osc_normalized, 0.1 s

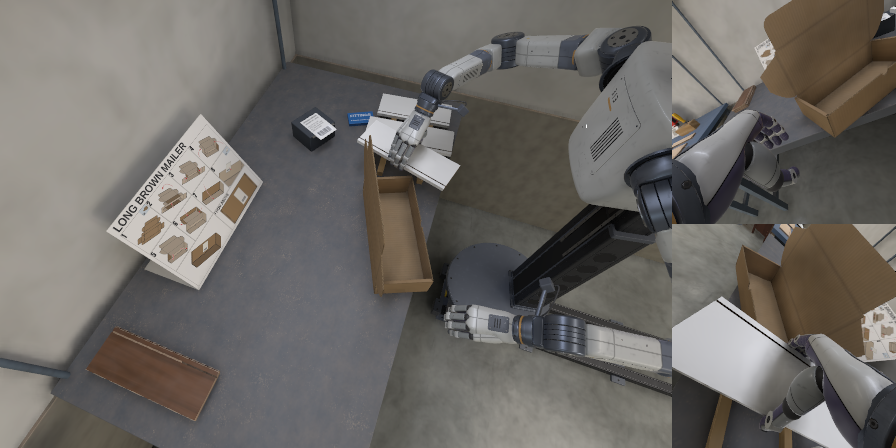R 529 -107 118, 3 0 -100, 42 91 1, 96, tips 15 -15 121, 21 112 121, 4 110 123, -12 111 120, -28 104 102. L 353 399 121, 25 -18 -95, -97 -1 -26, 45, tips 15 -17 124, 21 -77 125, 4 -77 125, -13 -78 122, -27 -80 109. Base. Camera 610 689 982, 10 -49 -86, -98 -19 0

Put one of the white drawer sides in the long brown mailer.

[-0.011, 0.068, 0.005, 0.008, -0.009, -0.111, -1.00, 0.000, 0.000, 0.000, 0.000, 0.000, 0.000, 0.000, 0.000, 0.000, 0.000, 0.000, 0.000, 0.000, 0.000, 0.000, 0.000, 0.000, 0.000, 0.000, 0.000, 0.000, 0.07, 0.000, 0.000, 0.000, 0.000, 0.000, 0.000, 0.000, 0.000, 0.000, 0.000, 0.000, 0.000, 0.000, 0.000, 0.000, 0.000, 0.000, 0.000]
